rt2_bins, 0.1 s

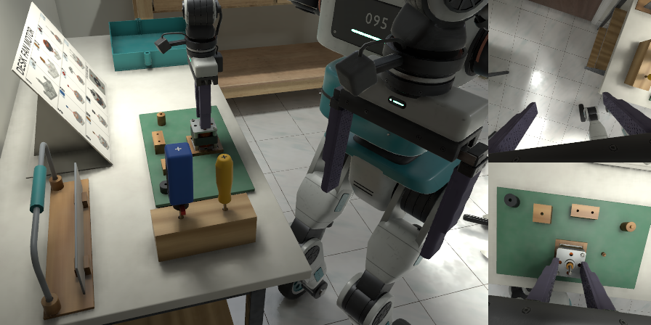R 338 -292 93, 0 0 -100, -45 -89 0, 42. L 505 270 302, 0 0 -100, 0 -100 0, 128. Base. Camera 875 441 652, -54 -59 -61, -75 66 3

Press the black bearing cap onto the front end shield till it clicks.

0 128 128 131 128 128 128 171 128 128 128 128 128 128 0 128 128 128
